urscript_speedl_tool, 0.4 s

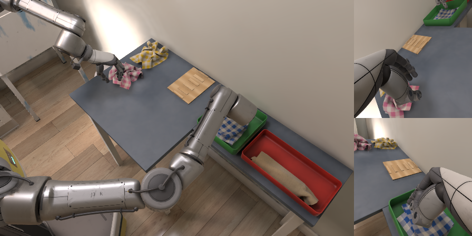R 76 877 603, -34 94 4, 11 0 99, 0, tips 22 47 87, 19 50 134, 6 47 80, -11 43 71. L -332 845 789, 2 100 -7, -95 0 -32, 33, tips 15 -26 134, 25 -75 135, 7 -76 135, -11 -76 131. Base. Camera 968, -6 83 56, 100 7 0

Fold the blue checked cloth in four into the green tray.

speedl(in_tool([0.003, -0.003, -0.011, -0.03, 0.01, -0.13]), a=5) # right
rq_move(255) # right
set_thumb([0.000, 0.000, 0.000]) # right
set_index([0.000, 0.000, 0.000]) # right
set_middle([0.000, 0.000, 0.000]) # right
set_ring([0.000, 0.000, 0.000]) # right
speedl(in_tool([0.000, 0.000, 0.000, 0.00, 0.00, 0.00]), a=5) # left
rq_move(173) # left
set_thumb([0.000, 0.000, 0.000]) # left
set_index([0.000, 0.000, 0.000]) # left
set_middle([0.000, 0.000, 0.000]) # left
set_ring([0.000, 0.000, 0.000]) # left
set_base([0.000, 0.000, 0.000])
